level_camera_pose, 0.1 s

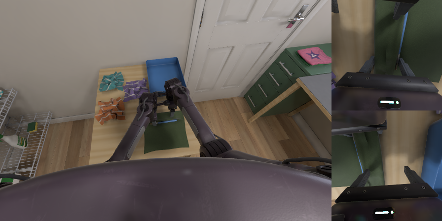R 28 712 416, -3 100 -1, -16 0 99, 100. L -73 733 352, 4 100 0, 16 0 -99, 68. Base. Camera 1509, 0 87 49, 100 0 0
R507678354497600499484500599100 L482683338504600500516500401068 B500500500

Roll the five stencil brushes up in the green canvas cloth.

R507680354497600500484500599100 L482683338504600500516500401066
